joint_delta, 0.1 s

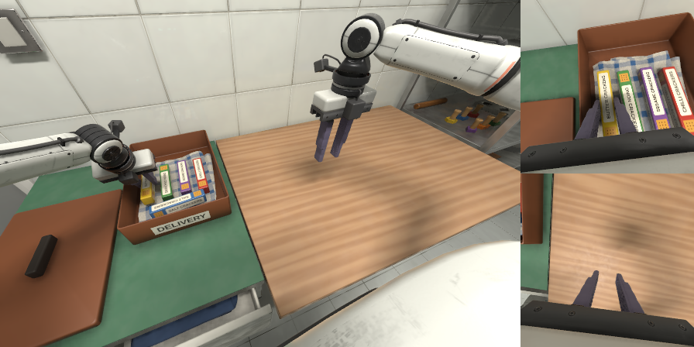R joints 108 67 -97 101 99 -98 37, 439 -370 181, 0 0 -100, -5 -100 0, 41. L joints 96 16 -117 65 83 -51 54, 687 115 49, 47 -3 -88, -5 -100 0, 31. Torso joints 349. Base. Head -25 44. Camera 145 -35 502, 65 -30 -70, -42 -91 0

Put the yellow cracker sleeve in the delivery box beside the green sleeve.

L489498499494492508503497 B500500500
